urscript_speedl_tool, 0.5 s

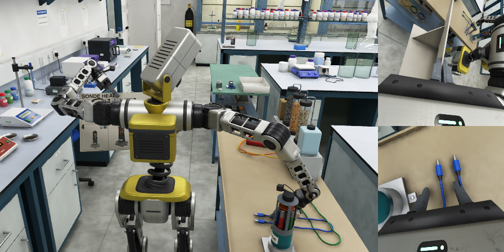R 369 869 1069, -57 82 8, 14 0 99, 58. L -369 508 1617, 69 67 -28, 12 -48 -87, 3. Base. Camera 886, 1 38 92, 100 -2 0

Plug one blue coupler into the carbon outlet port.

speedl(in_tool([0.043, 0.003, 0.001, -0.03, 0.01, 0.02]), a=5) # right
rq_move(192) # right
speedl(in_tool([0.000, 0.000, 0.000, 0.00, 0.00, 0.00]), a=5) # left
rq_move(255) # left
set_base([0.000, 0.000, 0.000])
